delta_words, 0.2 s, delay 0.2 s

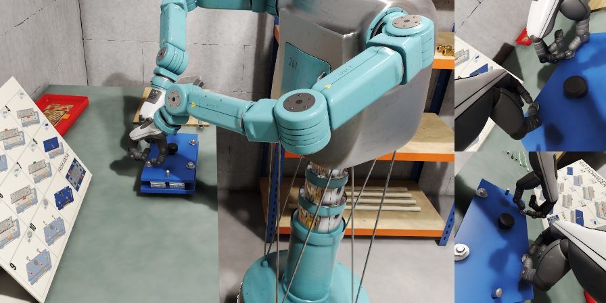R -168 576 1076, 0 100 0, -51 0 -86, 2, tips 17 34 107, 18 57 109, 6 44 73. L -166 576 952, 0 100 0, 95 0 -31, 1, tips 18 -34 106, 18 -58 109, 6 -43 74. Base. Camera 635, 2 49 87, 100 -5 0

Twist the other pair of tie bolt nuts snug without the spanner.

R right 1 down 1 away 2 cw 35 close 2t504523486i505478484m500500496 L down 1 away 1 cw 32 close 1t503479486i505523484m500500496 B500500500
